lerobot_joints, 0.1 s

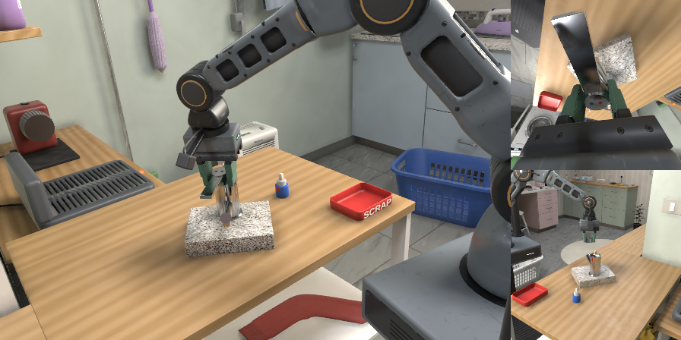R joints -39 33 86 -9 60 80, 478 305 187, 10 -9 -99, 61 80 -1, 37. Torso joints 478. Camera -257 552 546, 83 -37 -42, -44 -90 -8
{"j1.pos": -38.9, "j2.pos": 32.9, "j3.pos": 86.0, "j4.pos": -8.7, "j5.pos": 60.0, "j6.pos": 80.5, "grip.pos": 40, "t1.pos": 477.5}

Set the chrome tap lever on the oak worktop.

{"j1.pos": -44.4, "j2.pos": 32.6, "j3.pos": 92.4, "j4.pos": -13.1, "j5.pos": 55.7, "j6.pos": 96.2, "grip.pos": 29, "t1.pos": 477.5}
